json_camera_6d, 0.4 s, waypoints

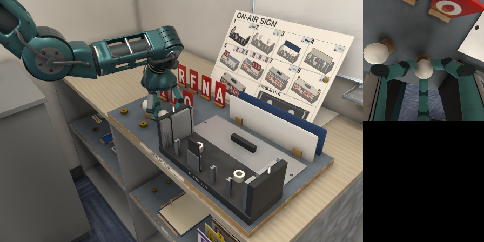R -55 -22 886, 7 83 55, 52 44 -73, 36, tips 0 -25 152, 23 13 152, -23 13 152. Base. Camera 555, -6 -82 -57
{"arm": {"position": [-0.055, -0.022, 0.886], "rotation": [0.851, -0.338, 0.402, 0.521, 0.438, -0.733], "gripper": 0.036, "thumb": [0.000, -0.025, 0.152], "index": [0.023, 0.013, 0.152], "middle": [-0.023, 0.013, 0.152]}, "base": [0.000, 0.000, 0.000]}

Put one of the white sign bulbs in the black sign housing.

{"arm": {"position": [-0.055, -0.020, 0.887], "rotation": [0.851, -0.339, 0.402, 0.521, 0.438, -0.733], "gripper": 0.017, "thumb": [0.000, -0.022, 0.151], "index": [0.019, 0.011, 0.150], "middle": [-0.019, 0.011, 0.150]}, "base": [0.000, 0.000, 0.000]}
